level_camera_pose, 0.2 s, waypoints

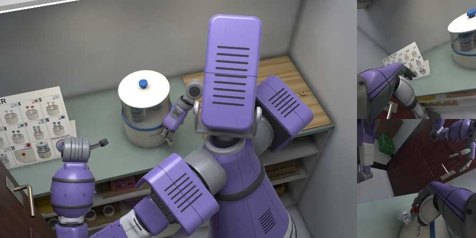R -67 1203 891, -24 96 11, -61 -6 -79, 13, tips 15 33 123, 23 59 125, 6 62 124, -10 43 55. L -356 1027 657, -1 100 0, 60 0 -80, 96, tips 15 13 123, 21 -106 124, 4 -106 125, -13 -107 122. Base. Camera 1307, -2 78 63, 100 3 0
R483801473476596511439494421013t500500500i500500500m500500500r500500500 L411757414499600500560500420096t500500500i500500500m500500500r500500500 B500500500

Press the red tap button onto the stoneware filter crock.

R483801473476596511439494421000t502524491i499490496m499485493
